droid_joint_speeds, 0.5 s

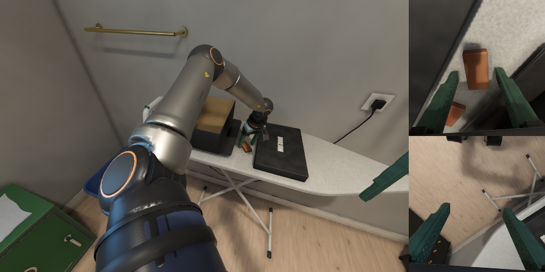R joints 123 5 -85 84 -57 100 -97, 346 36 1193, 0 0 -100, 0 100 0, 80. L joints -58 135 17 79 -64 51 -85, 479 477 903, 3 19 -98, -99 16 0, 56. Torso joints 372. Camera 76 77 1402, 32 69 -64, 91 -42 0

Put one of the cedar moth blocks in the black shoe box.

[0.00, 0.00, 0.00, 0.00, 0.00, 0.00, 0.00, 0.00, -0.03, 0.00, 0.00, -0.01, 0.00, -0.03, 0.01, 0.63, 0.000]
